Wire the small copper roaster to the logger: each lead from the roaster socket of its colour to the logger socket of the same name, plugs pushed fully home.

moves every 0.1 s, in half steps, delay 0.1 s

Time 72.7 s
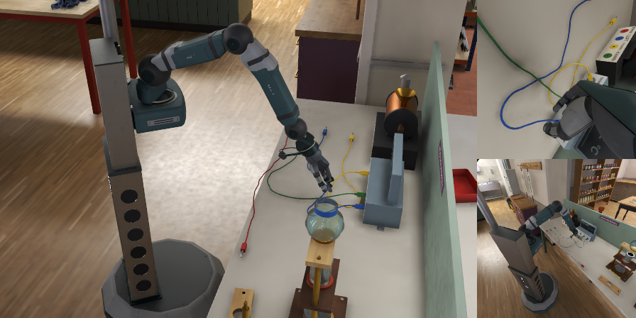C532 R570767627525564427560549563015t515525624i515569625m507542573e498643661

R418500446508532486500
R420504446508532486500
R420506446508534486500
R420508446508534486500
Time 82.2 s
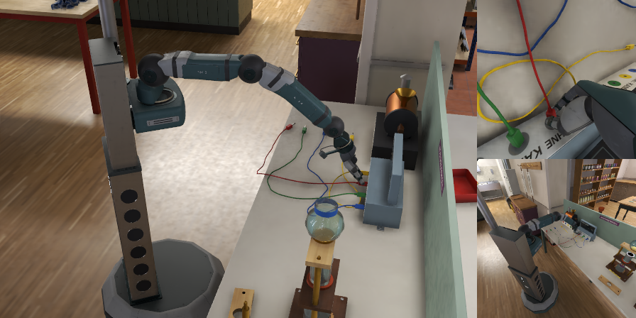C532 R609777651549558435520565573001t517536624i517560625m507545563e510675674

hold
Rt503538479i507462477
R510498496t502532484i505468483
R504498498t501525489i504474488
R500500500t501520492i503479491
R494500502t500517494i502482493
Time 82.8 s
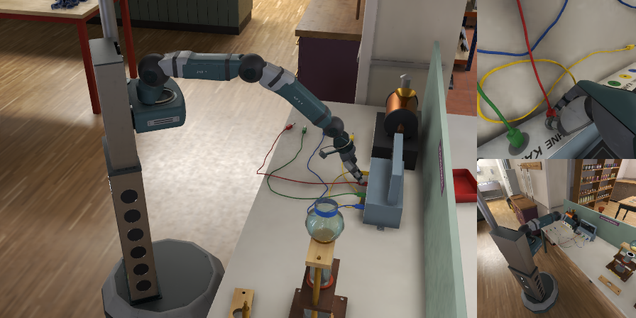C532 R608778651549558435520565573001t517536624i516560625m507545563e510674675

Rt501515495i502484494
Rt501514495i501485494
Rt502511496i502489496
Rt502509497i502491497
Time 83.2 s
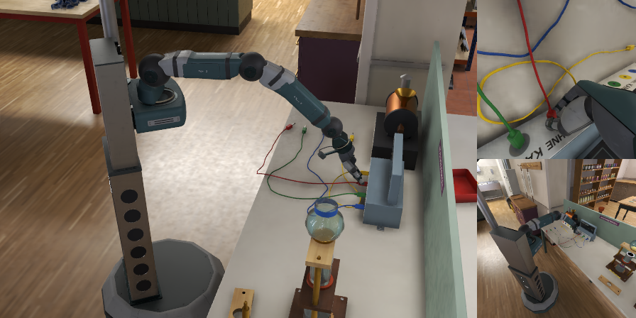C532 R608778651550557435520565573003t515535624i516560625m507545562e510673675

R498498502t501507498i501492498
Rt500503499i500497499
R500496502t500499500i500501500
R500496502t500497500i500503500
R498496504t500495500i500504500
R492494508502502500500t500492500i500507500m500499505
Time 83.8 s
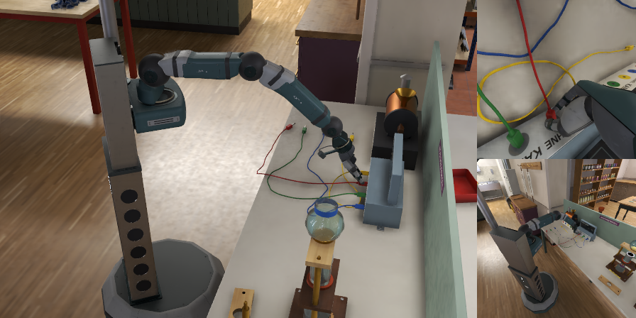C532 R608777651550557435520565573006t515533624i516563625m507545562e510673675

R486488514506506500500i500505500m500498507
R476480520510514498500m499498508
R470472522514520496500m499500506
R470472514516526496500m499501505
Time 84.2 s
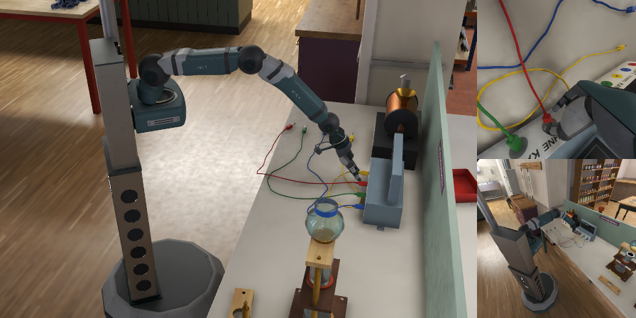C532 R604774655546560435526561575015t515526624i516569625m507542570e509667676

R474474502518530496500
R480478490520534496500
R484480480520534496500i499499500
R486480474518534496500m500500501
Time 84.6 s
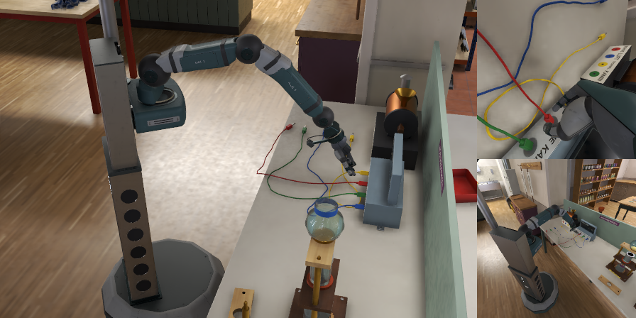C532 R599769654534568435545550574016t515525624i516569625m506543573e507658676

R486482474518532496500
R488482474518532496500
R488482470518534496500
R488484470518534494500
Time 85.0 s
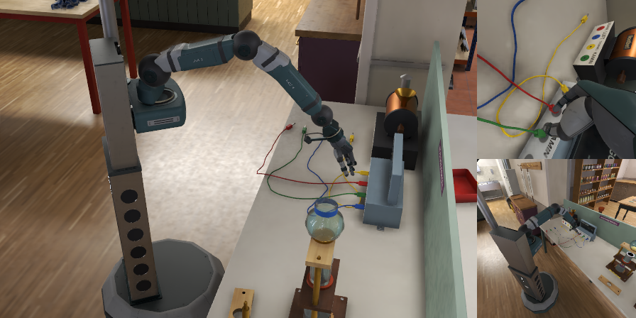C532 R595766649521575437563539567016t515525624i515569626m506543574e505654673

R488484472518534494500
R486484472518532494500
R486486470518532494500
R486488470518532494500
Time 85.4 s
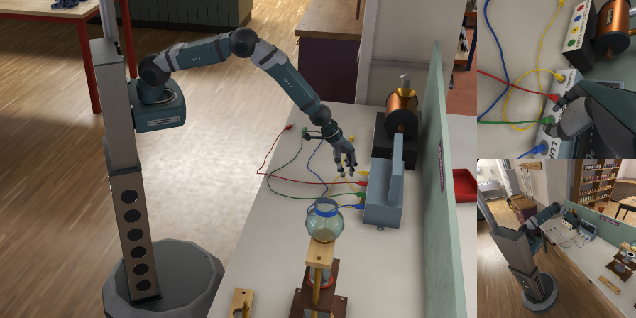C532 R592763644509582444580528554016t515525624i515569626m506543574e503650670

R488490470518534494500
R488492470518534494500
R486492470518532494500
R486492470518532494500
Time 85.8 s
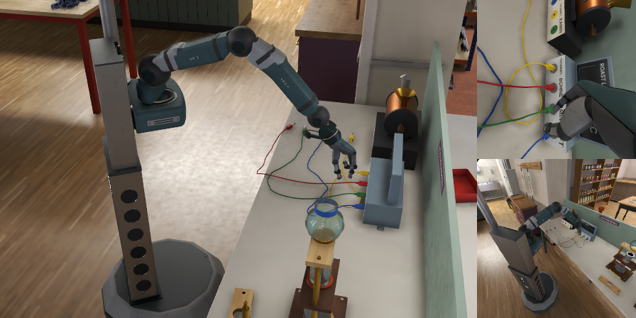C532 R589761638501589454592518535016t515525624i515569626m506543574e502648666

R486494470518532492500
R486496470518532492500
R486498470518532492500
R484498470518532492500
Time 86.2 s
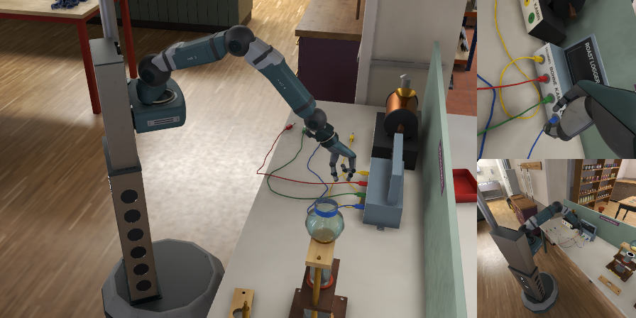C532 R586760632496594466599509514016t515525624i515569626m506543574e500646663

R484498468518532492500
R484498470518532492500
R484500470518534492500
R484500470518532492500
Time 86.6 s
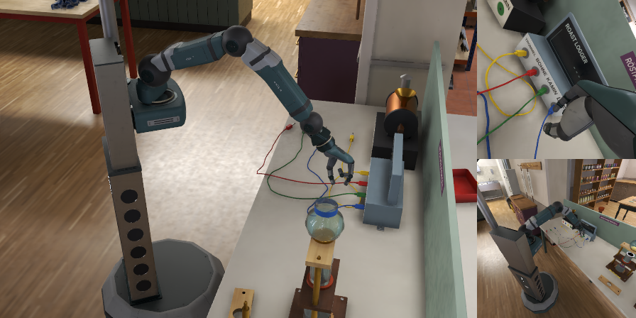C532 R583760627495598480600503491016t515525624i515569626m506543574e498645659

R484500470516532490500
R484500468516532490500
R484502470518532490500
R484504470518532490500
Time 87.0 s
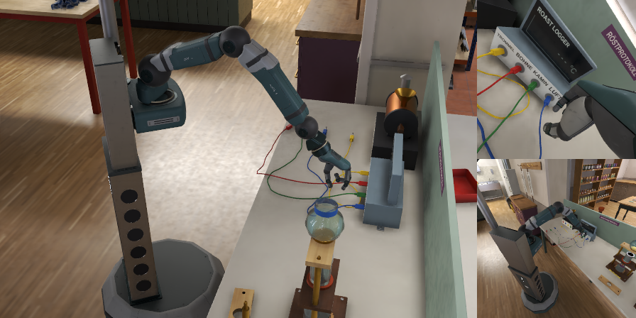C532 R580760621499600493595499468016t515525624i515569626m506543574e496644656

R482504470518532490500
R482504470518532490500
R482504470518532490500
R482506470516532490500
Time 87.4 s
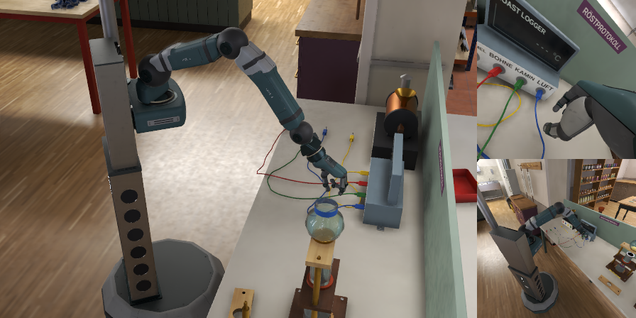C532 R576761616506600505584498446016t515525624i515569626m506543574e495644652

R482506470516530488500
R484504474514528490500
R486504480512524492500
R490504484510518494500
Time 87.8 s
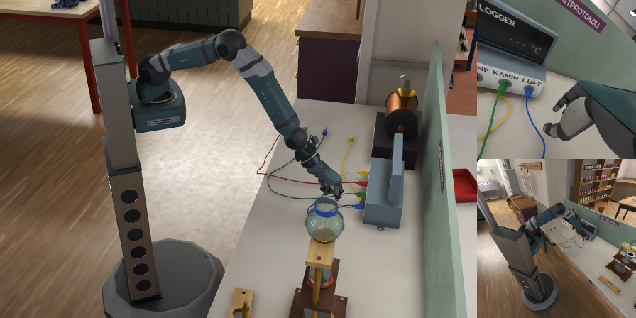C532 R574762611515598514571499430016t515525624i515569626m506543574e493644649

R492504488506512496500
R496500492504506498500
hold
hold
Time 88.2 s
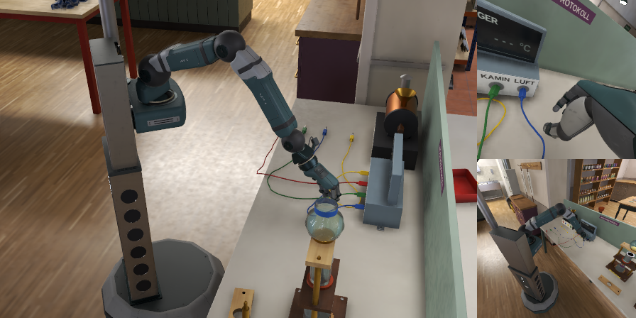C532 R572762609519597517565500424016t515525624i515569626m506543574e492645648

R500500500
B500500501
B500500508
B500500522
R500500502 B500500538
B500500553
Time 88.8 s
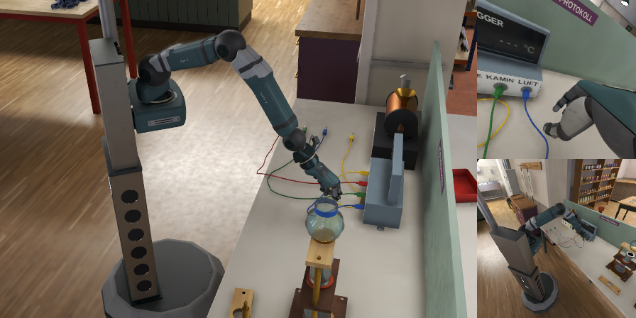C532 R574762613519597518567501426016t515525624i515569626m506543574e493645650

R502500502 B500500563
B500500571
R500500502 B500500574
B500500574
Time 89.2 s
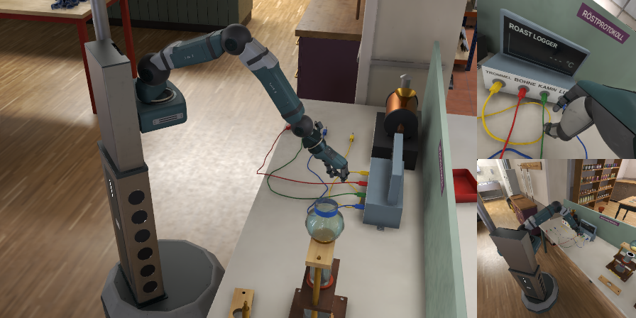C532 R584762642515597521579501439016t515525624i515569626m506543574e498645665

B500500569
B500500561
B500500550
B500500537
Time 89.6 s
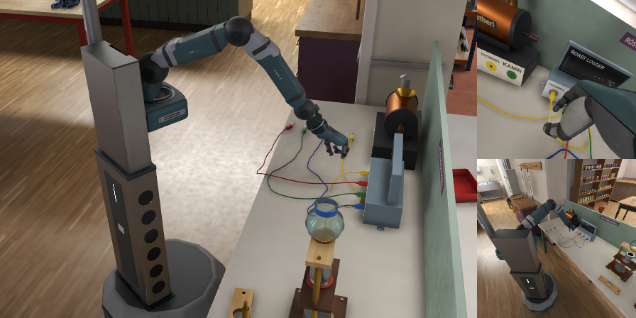C532 R588762678511597523590501456016t515525624i515569626m506543574e499645682

R501500498 B500500521
B503500508
R500500496 B513500504
B529500508
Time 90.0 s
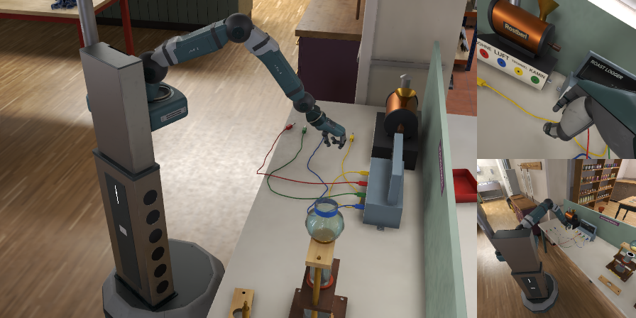C532 R588762691509597524593500463016t515525624i515569626m506543574e500645689

R503502504500500500500 B544501514
B554501518
B559501519
B558501518
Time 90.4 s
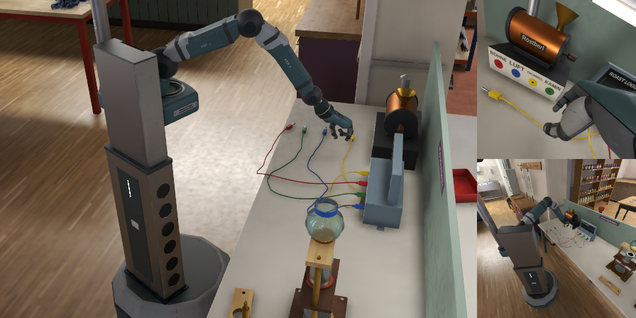C532 R600763709509597524594500466016t515525624i515569626m506543574e511645704

B552501518
B541501514
B526500508
B511500503
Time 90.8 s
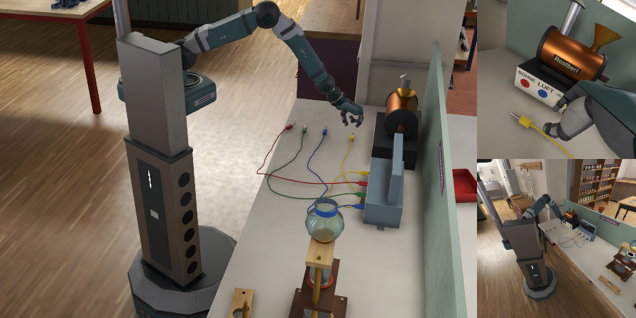C532 R614763734507597524596500471016t515525624i515569626m506543574e525645724

hold
hold
hold
hold
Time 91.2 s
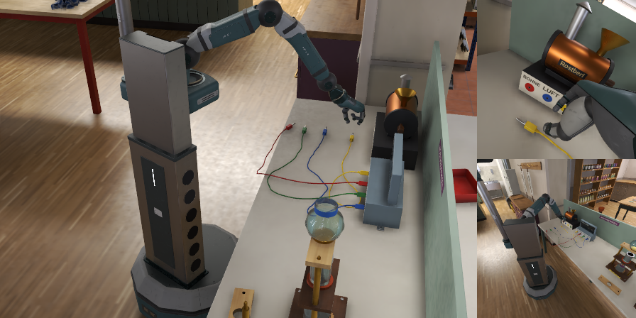C532 R615762736507597525596500471016t515525624i515569626m506543574e526645726

hold
hold
R501516503
R502534508
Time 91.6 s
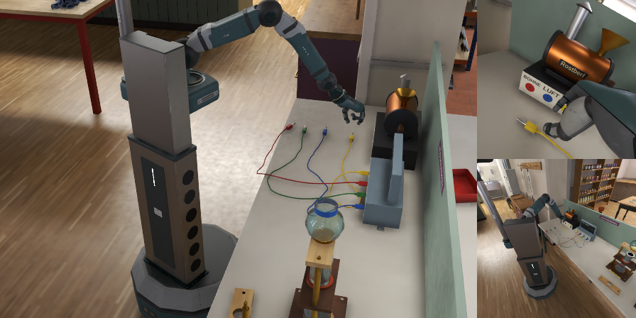C532 R615762737507597525596500471016t515525624i515569626m506543574e526645726

R503552511500498500500
R503564514
R503570514501498498500
R503568514t500503500i500497500
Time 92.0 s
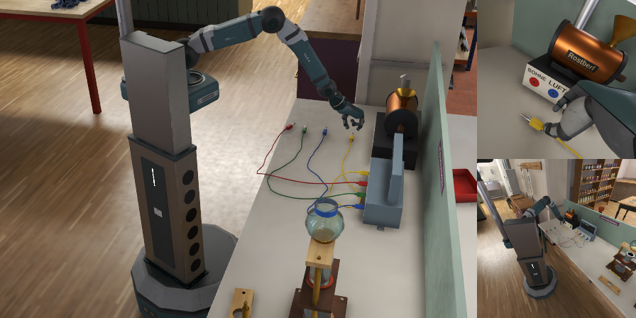C532 R615772739507597525596501472016t515525624i515569626m506543574e529652728

R504556512i501495499m500500499
R504540509500498500500t500503500i500495500m500501500
R501522506t500503500i500495500
R501510503t500503500m500500501
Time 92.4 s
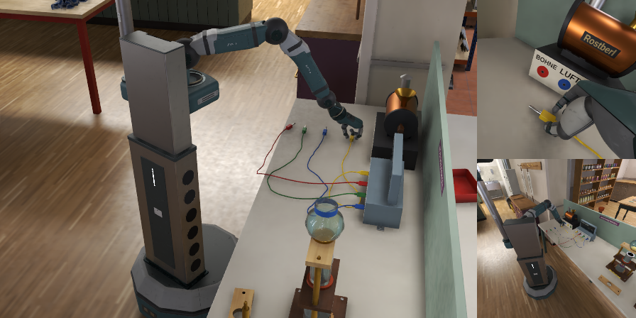C532 R616784741507596525596500473011t515528624i516565625m506543574e532663729

Rt500503500i501495500
Rt500503500i501495500
Rt500503500i501494500
Rt499501500i500496500
